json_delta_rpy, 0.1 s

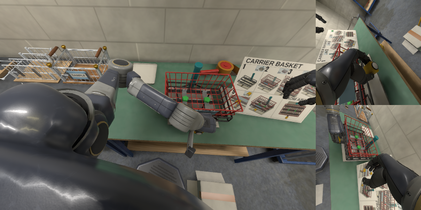R 526 -285 278, 0 0 -100, 26 97 0, 30, tips 15 24 124, 21 70 125, 4 69 125, -13 70 122, -27 72 109. L 355 -50 100, 27 12 -96, -41 91 0, 32, tips 13 -22 124, 23 -69 126, 6 -70 125, -10 -43 56, -22 -42 50. Base. Head 28 58. Camera 96 29 617, 47 25 -85, 46 -89 0

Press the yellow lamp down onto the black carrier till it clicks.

{"right": {"position": {"x": -0.4, "y": 0.2, "z": 0.2}}, "left": {"position": {"x": -0.2, "y": -0.1, "z": -1.5}, "rotation": {"roll": -0.1, "pitch": 0.0, "yaw": 0.0}, "thumb": {"thumb_x": -0.6, "thumb_y": 6.9, "thumb_z": 1.1}, "index": {"index_x": 0.4, "index_y": -4.2, "index_z": 0.6}, "middle": {"middle_x": 0.5, "middle_y": -3.6, "middle_z": 0.6}}}
